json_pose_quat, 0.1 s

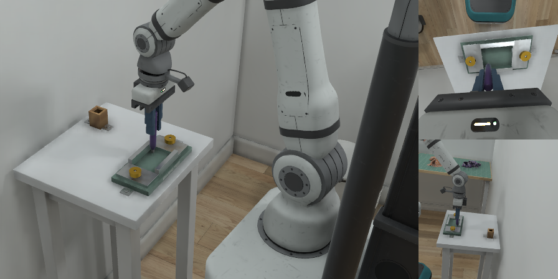R 458 -26 89, 0 1 -100, -10 99 1, 15. Base. Camera -211 815 803, 43 -70 -57, -83 -55 5
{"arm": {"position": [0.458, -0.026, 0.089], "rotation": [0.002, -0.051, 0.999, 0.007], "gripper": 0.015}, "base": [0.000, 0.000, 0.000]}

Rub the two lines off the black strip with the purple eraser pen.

{"arm": {"position": [0.459, -0.034, 0.087], "rotation": [0.001, -0.052, 0.999, 0.000], "gripper": 0.000}}
